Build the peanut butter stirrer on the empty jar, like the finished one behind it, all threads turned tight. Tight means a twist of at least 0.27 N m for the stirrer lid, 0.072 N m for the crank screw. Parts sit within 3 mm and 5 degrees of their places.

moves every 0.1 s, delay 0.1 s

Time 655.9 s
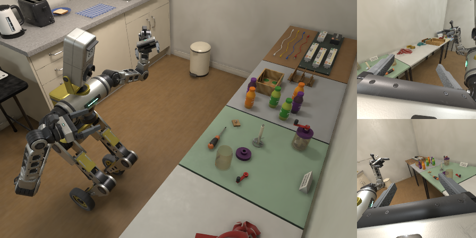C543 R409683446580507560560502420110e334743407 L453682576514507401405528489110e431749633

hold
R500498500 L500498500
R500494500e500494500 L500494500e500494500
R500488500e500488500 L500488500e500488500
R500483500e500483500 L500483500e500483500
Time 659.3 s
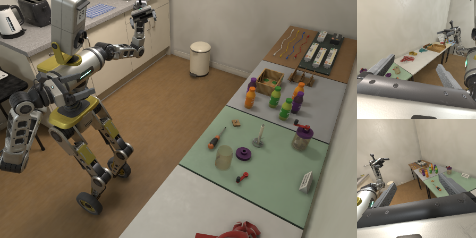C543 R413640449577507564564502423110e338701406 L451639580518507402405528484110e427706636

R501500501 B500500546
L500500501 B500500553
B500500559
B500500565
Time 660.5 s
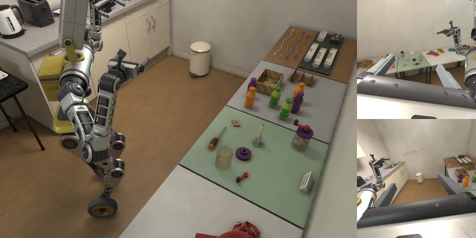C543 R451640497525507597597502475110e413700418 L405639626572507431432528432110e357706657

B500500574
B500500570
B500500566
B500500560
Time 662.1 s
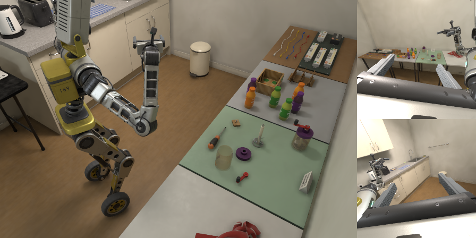C543 R461640539485507599599502515110e459701455 L368639640593507465464528411110e305706646

B531499457
B536499450
B541498444
B545497438
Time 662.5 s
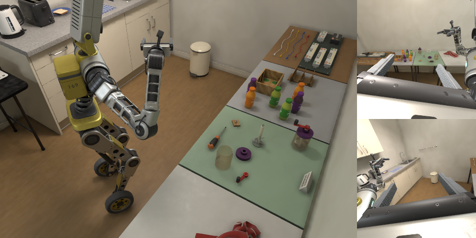C543 R473640532499507600600502501110e460701449 L396639645587507452452528417110e332706659

R501500499 B549497433
B551497429
L501500500 B554496425
B556496423
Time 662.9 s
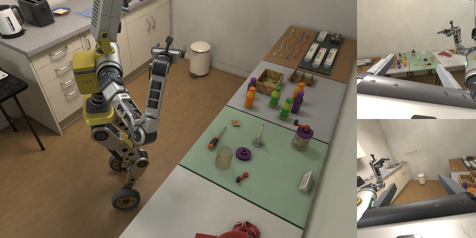C543 R490639518520507598598502479110e460700440 L438639645575507434435528429110e378706672

B557496421
B558495420
B558495419
B557496420
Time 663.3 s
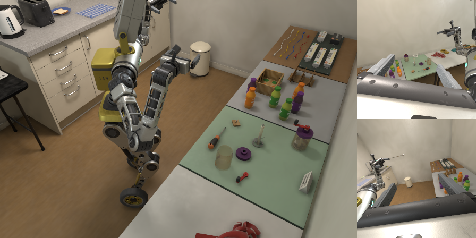C543 R505639498544507590590502456110e457700430 L486639633557507418420528447110e434706675

B556496422
R499500500 B554496425
B552496428
B549497432
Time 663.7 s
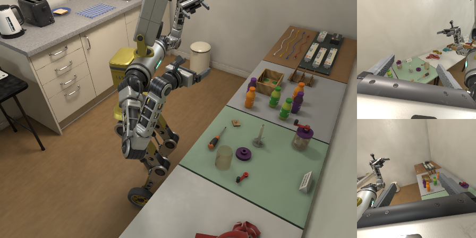C543 R515640475564507577577502436110e451701421 L529639611536507407410528468110e488706664

B546498436
B542498442
B538498448
B533498455
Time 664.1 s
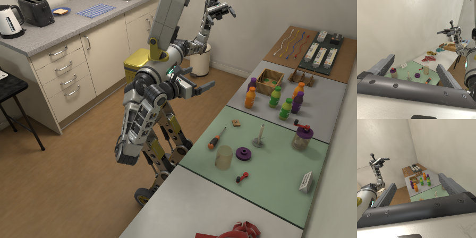C543 R519640456577507563563502422110e445701415 L558639587517507402405528485110e530706646

B527499462
R500500501 B522500469
B516500477
B511500485
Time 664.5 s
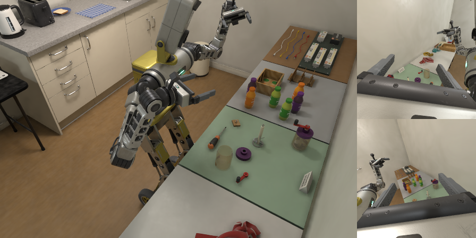C543 R519640444584507554554502416110e441701412 L573639570506507400404528496110e553706630

L499499502
R500499501 L499500502
hold
R500500500
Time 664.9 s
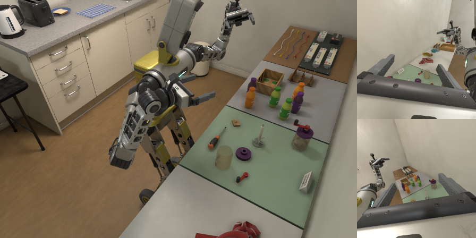C543 R519639443585507553553502415110e440700411 L575639568504507400404528498110e558706627

hold
hold
hold
R505506503499500502460
R512513508499501504460
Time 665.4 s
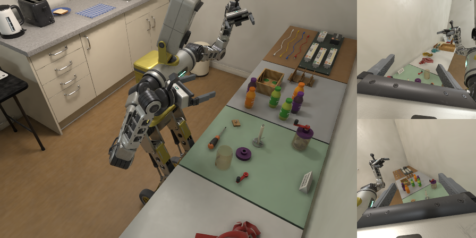C543 R519640443585507553553502415110e440700411 L575639568504507400404528498110e558706627

R522522514498502507462
R529531518497502510500
R534537521497502511500
R536539522496503512500e519493494
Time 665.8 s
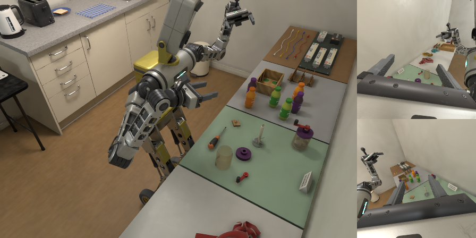C543 R528649448585518550550505414060e440698410 L575639568504507400404528498110e558706627

R536539523496504513500e532496495
R536539523496504513500
R537540523496504512500
R537540523496504512500
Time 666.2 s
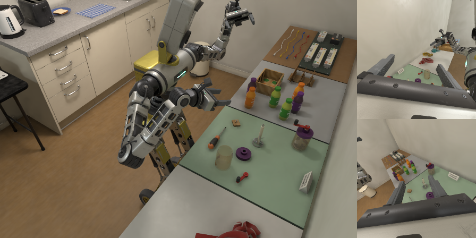C543 R544666458582536545545509411060e453696408 L575639568505507400404528498110e558706627

R536540523495505512500
R536540523495505512500
R536539523496505512500
R536539522496506512500
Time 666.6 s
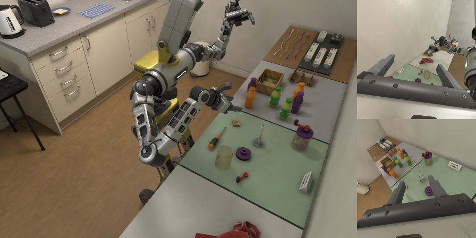C543 R560684469576553537537510408060e473697411 L575639568505507400404528498110e558706627

R537539522495506511500
R537539523494506511500
R536539523495506511500
R536539522495506511500
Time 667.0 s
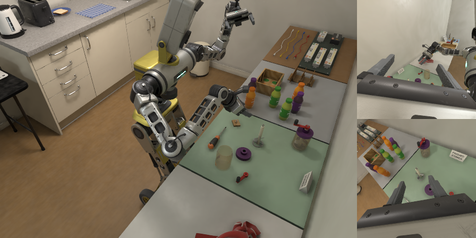C543 R576702478568568526528509404060e493698420 L575639568505507400404528498110e558706627

R535538522494506510500
R535538523494507510500
R534536521495507510500
R531532519495506509500
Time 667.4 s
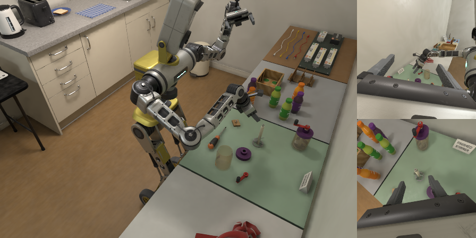C543 R592719488558580514517504402060e510698435 L575639568505507400404528498110e558706627

R522524515496504506500
R514516510498503503500
R507508504499502502500
hold
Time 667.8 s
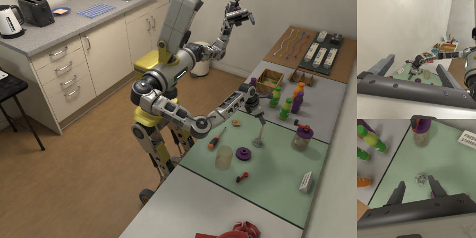C543 R602730495550586505510500400060e519697449 L575639568505507400404528498110e558706627

hold
hold
hold
R503504498
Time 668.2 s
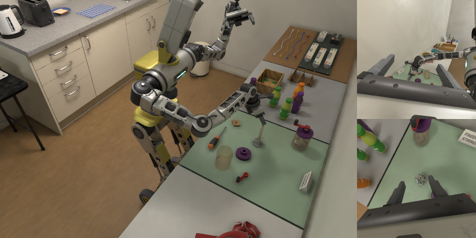C543 R603730495549587505510500400060e519697449 L575639568504507400404528498110e558706627

R506510496
R508517495500501500500
R507521495
R505521497500501499500
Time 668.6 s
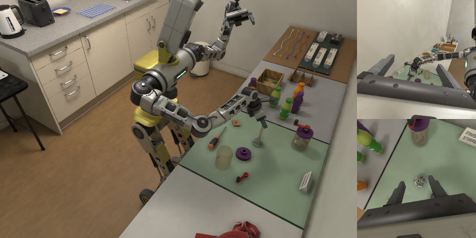C543 R605736493549587504509500400060e519698450 L575639568504507400404528498110e558706627

R503519498
R501514500
R500509500
hold
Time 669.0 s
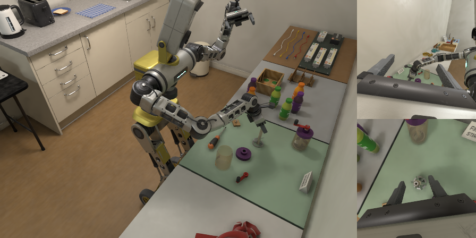C543 R606744493550586504508500400060e518702451 L575639568504507400404528498110e558706627

hold
R500500500500500500460
R500500500500500500460
R500500500500500500460
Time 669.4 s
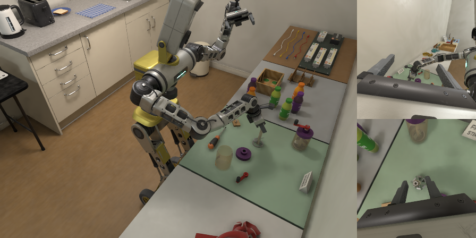C543 R606744492550586504508500400030e518703451 L575639568504507400404528498110e558706627

R500500500500500500480
hold
hold
R500494500
R499486500
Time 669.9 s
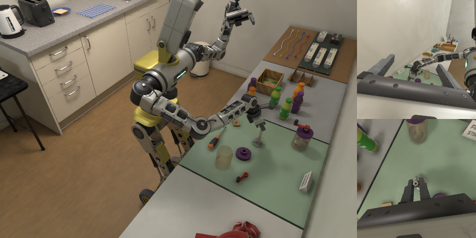C543 R606743492550586504508500400015e518702451 L575639568504507400404528498110e558706627

R495474498500501500500
R491464495500502500500
R483459490500503501500
R475458486500504501500
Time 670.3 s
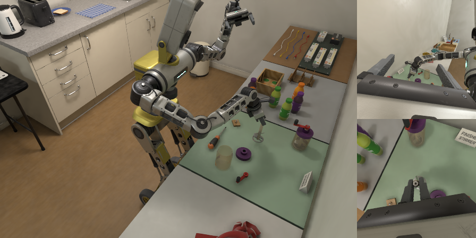C543 R603731491550586503506500400015e518698448 L575639568504507400404528498110e558706627

R468461482500505501500
R462465479500505501500
R458472476500506500500
R454479474500507500500e477501472
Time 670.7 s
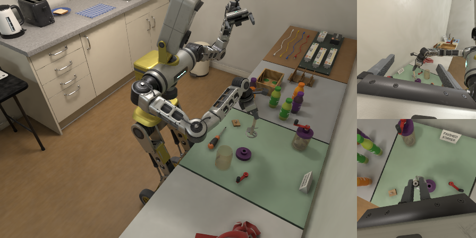C543 R588714483550587499499500400015e514692437 L575639568504507400404528498110e558706627

R451486473500508501500
R450492472500508501500e468496469
R449496472500508501500e463490467
R449499472500508501500e457485466
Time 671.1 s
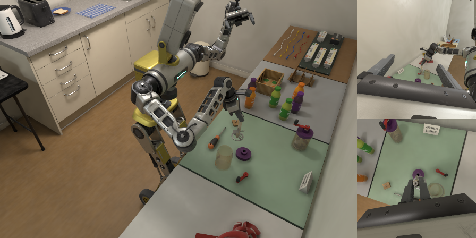C543 R567708470550587493487500401015e501692424 L575639568504507400404528498110e558706627

R452500473500507500500e456488472
R456500476500506500500e458495479
R466501482500505501500
R478502489500504501500
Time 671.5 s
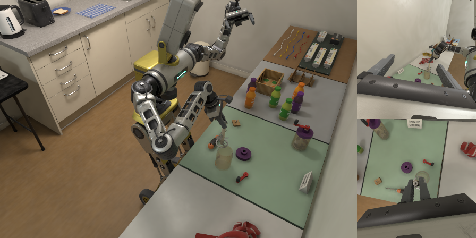C543 R546708459549586488477500403015e483687412 L575639568504507400404528498110e558706627

R490501494
hold
hold
hold
hold
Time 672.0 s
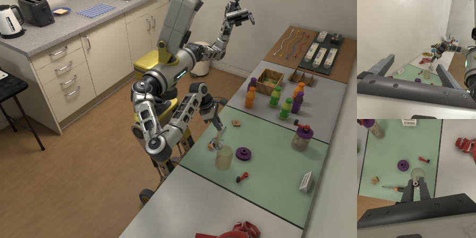C543 R542708457548587487475500403015e477687410 L575639568504507400404528498110e558706627

R507500499
R514501498
R520503496
R523505496
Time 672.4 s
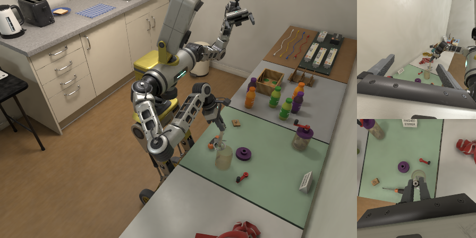C543 R546709457548587487475500403015e479688410 L575639568504507400404528498110e558706627

R517511497
R509519498
R503529499
R500537500
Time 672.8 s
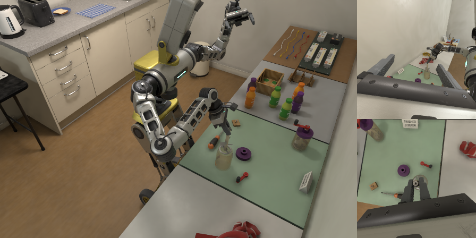C543 R553716455548587487475500403015e481690412 L575639568504507400404528498110e558706627

R500541500
R500543500
R499540500
R499535500
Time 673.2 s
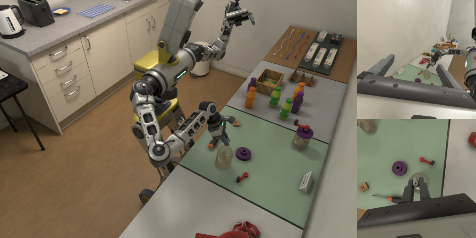C543 R553734455548587487475500403015e477699413 L575639568504507400404528498110e558706627

R500524500
R500512500
R500504500
R500501500500500500521
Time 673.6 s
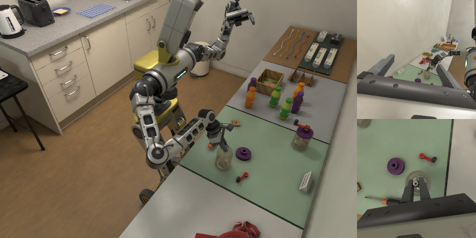C543 R553743455548587487475500403015e474705414 L575639568504507400404528498110e558706627

hold
hold
hold
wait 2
R500494500
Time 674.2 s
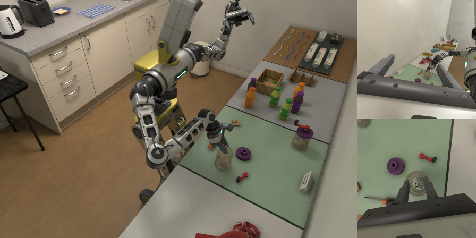C543 R553743455548587487475500403036e474705414 L575639568504507400404528498110e558706627

R501488501500499500500
R506484504500493502500
R513486508499484504540
R522499513498473506540
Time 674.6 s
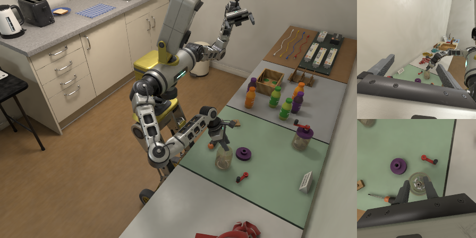C543 R555738457547588491482499402041e476702413 L575639568504507400404528498110e558706627

R530514518498464506540
R535525521499458504534
R536531522500455502500
R534532521501456499500
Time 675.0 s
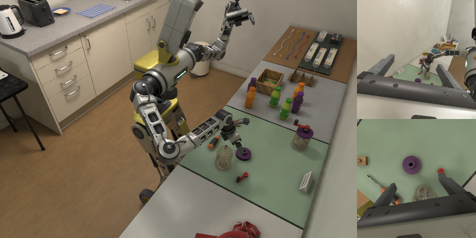C543 R568745465539591513538497408110e485701417 L575639568505507400404528498110e558706627

R531529519502460496500
R523522514502470496500
R515515509502480496500
R507507505501490497500
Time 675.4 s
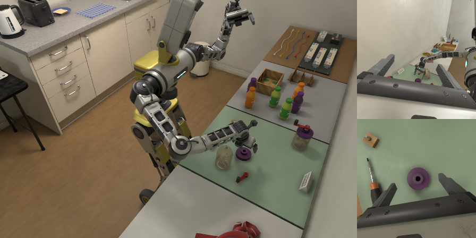C543 R581756472529589536581496442110e498705426 L575639568505507400404528498110e558706627

hold
hold
R500501499
hold
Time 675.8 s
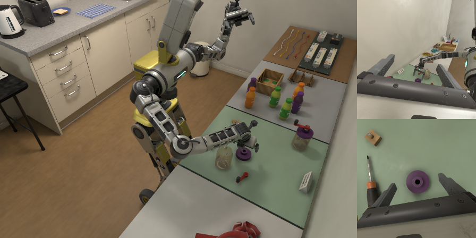C543 R581757473530588537583495444110e498706427 L575639568504507400404528498110e558706627

hold
hold
R499503500497500503500
R500506500493500506500
R501511500487500510500
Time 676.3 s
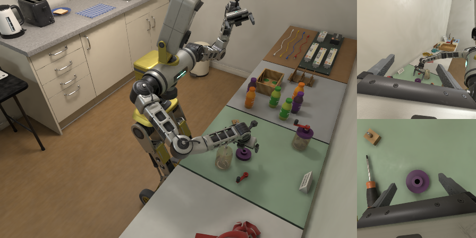C543 R581758472527590533583496444110e500705428 L575639568504507400404528498110e558706627

R500515499483500514500
R500519499482500515500
R500521499483500513500
R499520499487500509500
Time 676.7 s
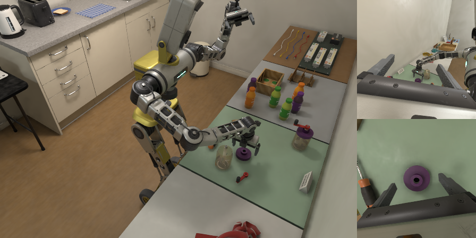C543 R581764472510599513583499445110e510701437 L575639568505507400404528498110e558706627

R499518499492500505500
R499514500497500503500
R500509500
hold
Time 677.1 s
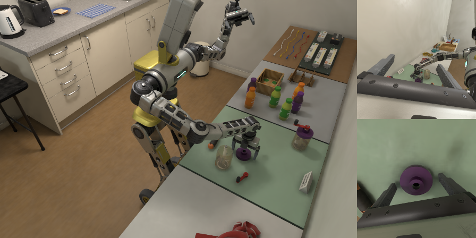C543 R581772472500600500583500445110e516702446 L575639568504507400404528498110e558706627

R500501500500500499460
R500500500500500500460
R500500500500500500460
R501500500500500500460
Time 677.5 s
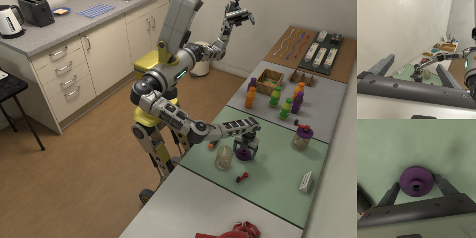C543 R581773472500600500583500445080e516703446 L575639568504507400404528498110e558706627

R500500500500500500490
R500500500500500500490
R500500500500500500490
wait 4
R500494500 L499507494501501500500
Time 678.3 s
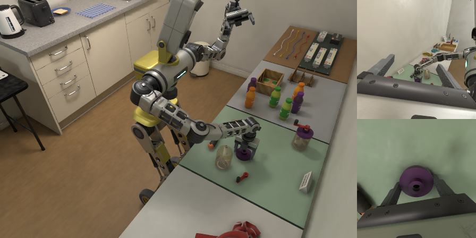C543 R581773472500600500583500445080e516703446 L575639568504507400404528498110e558706627

R500486500500499500500 L498516486503503500500
R499474498500495500500 L497528475505506501500
R497463498500490500500 L497538466506507502500
R495455496500481500500 L496544461506508501500
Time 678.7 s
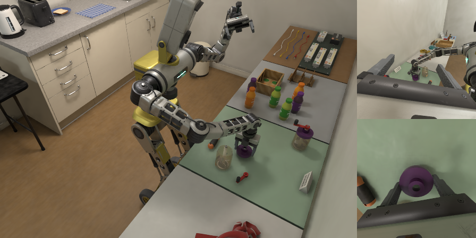C543 R581765472500600500586500449080e516700444 L574649559498512401404527505110e557710625

R493451494500471500500 L495545460506509501500
R490453493500463501500 L495546459506510502500
R489457492500458501500 L495547459506510502500e493507500
R489466491500455501500 L495546460506510502500e497502501
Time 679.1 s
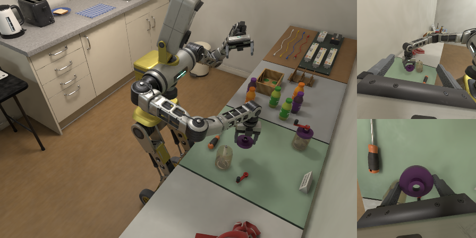C543 R577744469500600500600500495080e514689436 L572669541483521404405523521110e554717622

R488475491500454501500 L495546460506510502500
R488484491500454500500 L496546459505510502500
R489490491500453500500 L496545460504510502500
R489494491500453501500 L496545460503510502500
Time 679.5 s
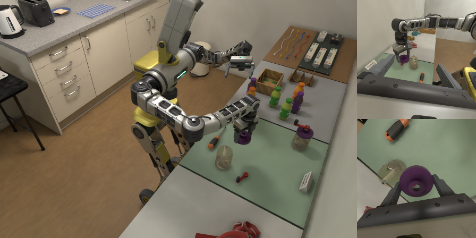C543 R572734465501600500579500561080e510682430 L569689523467527409409518538110e555718621

R488496491500453501500 L497546460503510503500
R488499490500453500500 L497546460503510503500e515519465
R488500491500454500500 L496545460503510503500
R489500492500456501500 L496545459502510503500
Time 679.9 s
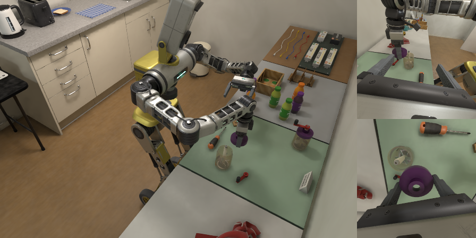C543 R567732461500600500519500598080e505681425 L567709505452529417416512553110e561722611

R490500492500460501500 L497545459501510504500
R493500494500470500500 L497545460501510504500
R495500497500481500500 L496545460501510504500
R498500498500491500500 L496544460501510504500
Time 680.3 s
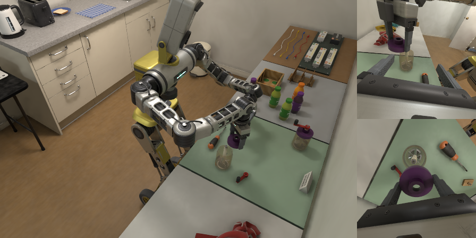C543 R563732458500600500465500594080e501680421 L565731485435525428427505568110e564733585

R500500499500497500500 L497543461500510505500
L497542462499509505500
L497539465499508504500
L498529474500506503500
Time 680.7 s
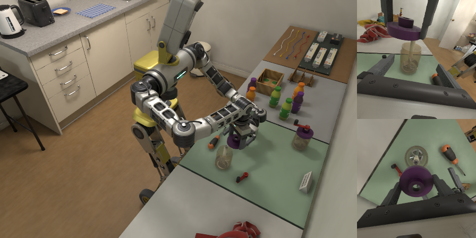C543 R563732458500600500462500592080e500680421 L563748470424520437437502577110e564734567

L499519483500503502500
L500510492500501501500
L500504498
hold
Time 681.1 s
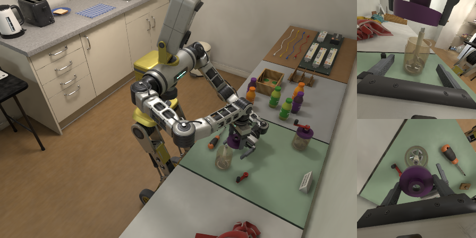C543 R563732458500600500462500593080e500680421 L562755463421517442441500581110e564732553

hold
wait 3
R492501499 L497502498
R484502497 L494506496
R478505495 L488510492
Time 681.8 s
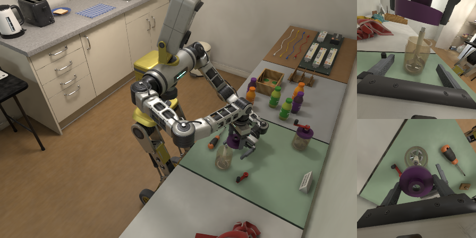C543 R562732458500600500462500593080e499680421 L562755463421517441440500580110e563732553

R476510496 L484512489
R483516497 L481510487
R492520498 L481507487
R498521500 L482504486
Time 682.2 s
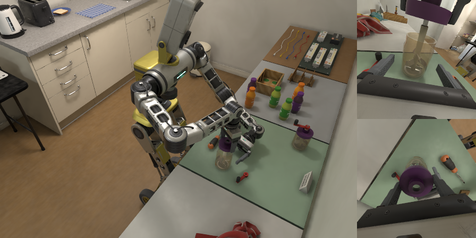C543 R553737456500600500462500593080e492683416 L555760459421517441440500580110e560733550

R500517500 L484501488
R500514500 L487500491
R500511500 L492500494
R500507500 L496500497
